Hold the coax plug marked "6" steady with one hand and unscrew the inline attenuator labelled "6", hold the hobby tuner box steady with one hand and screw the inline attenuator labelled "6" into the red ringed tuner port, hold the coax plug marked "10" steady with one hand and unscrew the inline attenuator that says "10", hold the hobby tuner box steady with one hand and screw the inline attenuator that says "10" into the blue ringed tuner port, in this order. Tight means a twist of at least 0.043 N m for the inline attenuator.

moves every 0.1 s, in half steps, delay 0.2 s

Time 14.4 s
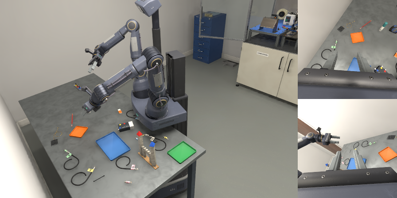C533 R382665597486527405429565528025e456609663 L389688507441574532550503587052e491610508

R467564425494486466500 L439586496490502484500
R468560426496486465500 L441584495490504484500
R468562426498486463500 L439586496490504484500
R468562426498486465500 L439584496491502486500
R467562425498486465500 L439584496491502486500
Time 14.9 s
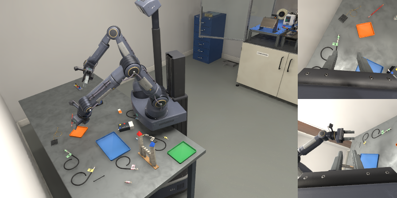C533 R372682576507522403451586516024e423615647 L372712506454585527553503584052e462619506

R468562426501486466500 L441584495490502484500
R468562426503484465500 L439584496490504484500
R468560426503484467500 L439582496491504486500
R466562427505484466500 L443580494491504486500
R466562427505484466500 L458560496492502488500
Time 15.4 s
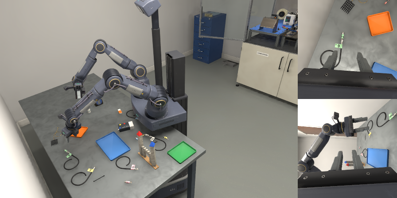C533 R363699555528516405481598511024e399634630 L354736504468593521557501582052e437638510

R471556434507486470500 L478534497495500493500
R483536457504492482500 L492512501497500497500
hold
L503496501
hold
